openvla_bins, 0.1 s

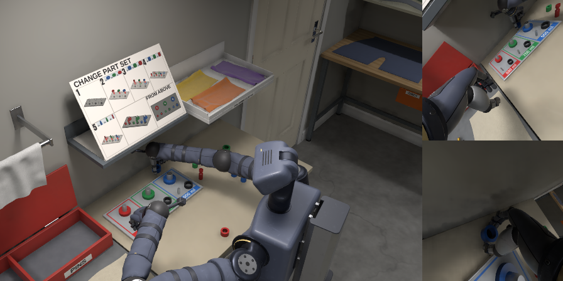R -259 128 2109, -4 78 62, 9 -61 78, 46, tips 15 15 124, 24 77 126, 6 77 125, -10 40 66, -21 39 59. L -225 320 1593, -4 79 62, 58 52 -63, 21, tips 16 -29 124, 21 -65 125, 4 -64 125, -13 -65 122, -27 -67 109. Base. Camera 1431, 4 -79 -62

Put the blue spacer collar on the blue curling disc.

128 128 128 128 128 128 101 128 129 128 128 126 128 128 127 128 128 128 128 128 128 128 128 128 128 128 128 128 55 128 128 128 128 128 128 128 128 128 128 128 128 128 128 128 128 128 128
